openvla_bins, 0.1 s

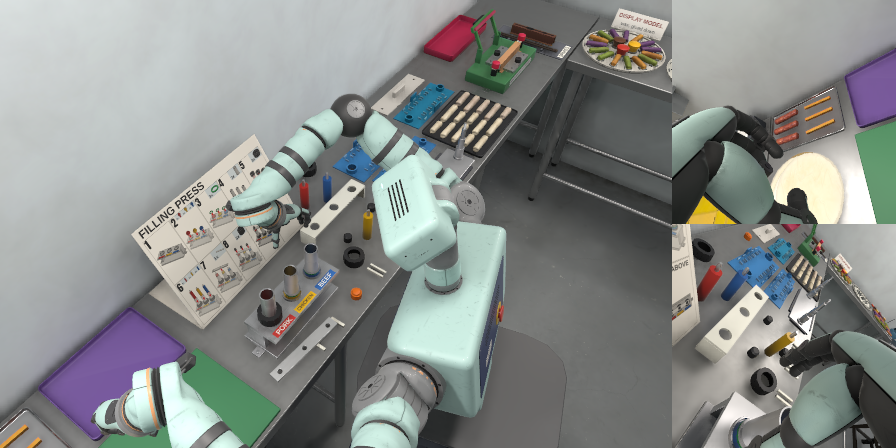R -107 21 1278, 2 65 76, 68 -56 47, 78, tips 12 -6 104, 20 84 105, 5 85 105. L -319 320 850, 0 67 75, 99 8 -8, 21, tips 14 -16 90, 14 -62 92, 5 -37 63. Base. Camera 1181, 0 -67 -75

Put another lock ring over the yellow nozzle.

132 117 142 128 124 124 247 128 128 128 128 128 128 128 128 128 128 128 128 128 128 128 65 128 128 128 128 128 128 128 128 128 128 128 128
